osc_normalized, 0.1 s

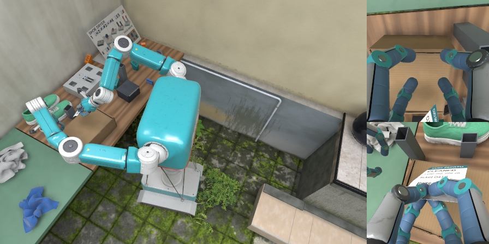R 507 32 264, 74 13 -66, -51 -53 -68, 0, tips 0 -5 123, 10 0 117, 0 6 122, -11 0 121. L 602 160 222, 3 -1 -100, 90 44 2, 44, tips 0 29 123, 28 0 123, 0 -28 123, -28 0 123. Base. Camera -153 668 1314, 8 -55 -83, -98 -21 5

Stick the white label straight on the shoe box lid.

[0.010, -0.004, -0.079, 0.000, -0.002, -0.013, 1.00, 0.000, 0.000, 0.000, 0.000, 0.000, 0.000, 0.000, 0.000, 0.000, 0.000, 0.000, 0.000, 0.017, -0.003, -0.049, 0.000, 0.000, -0.011, 0.30, 0.000, 0.000, 0.000, 0.000, 0.000, 0.000, 0.000, 0.000, 0.000, 0.000, 0.000, 0.000, 0.004, 0.000, 0.000]
